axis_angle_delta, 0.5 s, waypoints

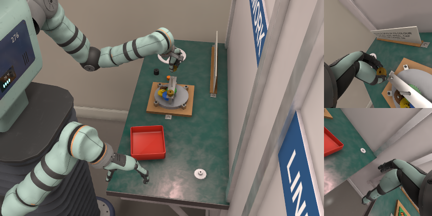R 408 -115 163, 0 0 -100, 96 26 0, 81, tips 13 -10 103, 18 89 104, 3 90 105. L 420 454 118, 1 0 -100, -19 -98 0, 19, tips 13 -23 104, 20 -54 105, 5 -55 105. Base. Camera 614 -592 928, -16 70 -70, 97 23 1

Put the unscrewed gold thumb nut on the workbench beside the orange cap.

right position: -0.1 0.1 0.1; thumb: 0.0 0.0 0.0; index: 0.0 0.0 0.0; middle: 0.0 0.0 0.0
left position: -1.4 6.0 -2.2; rotation: 0.00 0.02 -1.00 20.9; gripper: 0.4; thumb: 0.1 -1.3 -0.4; index: -0.1 0.7 -0.2; middle: 0.0 0.6 -0.2
base: 0.0 0.0 0.0
